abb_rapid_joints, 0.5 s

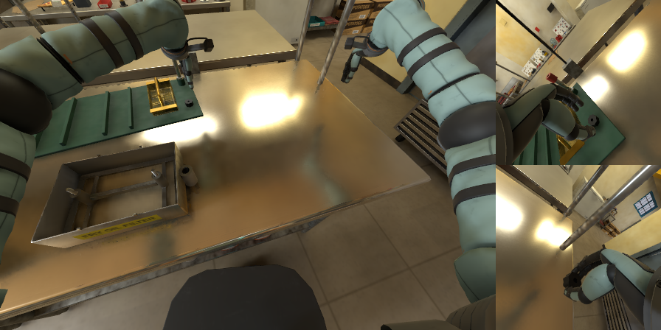R joints 85 56 -45 53 82 -87 56, 725 -388 992, 0 0 -100, 95 -31 0, 22, tips 13 21 104, 20 56 105, 6 55 105. L joints 104 42 -74 64 91 -91 90, 711 140 999, 0 0 -100, -96 -27 0, 40, tips 13 -13 105, 20 -65 105, 5 -66 105. Torso joints 181. Base. Camera 181 -8 1286, 56 -5 -83, -6 -100 1
T_ROB_R: MoveAbsJ [85.4,55.9,-45.0,52.9,81.7,-87.3,56.4], vmax, fine, tool0;
T_ROB_R: g_MoveTo 22.2;
T_ROB_R: Set_thumb [13.1,20.9,104.1];
T_ROB_R: Set_index [19.6,56.2,105.0];
T_ROB_R: Set_middle [5.6,55.3,104.7];
T_ROB_L: MoveAbsJ [103.7,41.7,-74.0,63.5,90.8,-90.7,89.6], vmax, fine, tool0;
T_ROB_L: g_MoveTo 39.6;
T_ROB_L: Set_thumb [12.9,-13.2,105.0];
T_ROB_L: Set_index [19.8,-65.3,105.3];
T_ROB_L: Set_middle [5.1,-65.5,105.3];
Set_torso [181.3];
Set_base [0.0,0.0,0.0];

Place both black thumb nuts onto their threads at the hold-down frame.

T_ROB_R: MoveAbsJ [85.4,56.0,-45.0,53.1,81.7,-87.3,56.5], vmax, fine, tool0;
T_ROB_R: g_MoveTo 7.8;
T_ROB_R: Set_thumb [14.1,31.1,101.5];
T_ROB_R: Set_index [18.8,50.6,103.5];
T_ROB_R: Set_middle [5.5,51.0,103.1];
T_ROB_L: MoveAbsJ [98.0,39.7,-73.2,54.5,85.3,-80.8,79.7], vmax, fine, tool0;
T_ROB_L: Set_thumb [13.1,-13.3,105.0];
T_ROB_L: Set_index [19.6,-65.1,105.4];
T_ROB_L: Set_middle [5.0,-65.2,105.3];
Set_base [0.0,0.1,0.0];
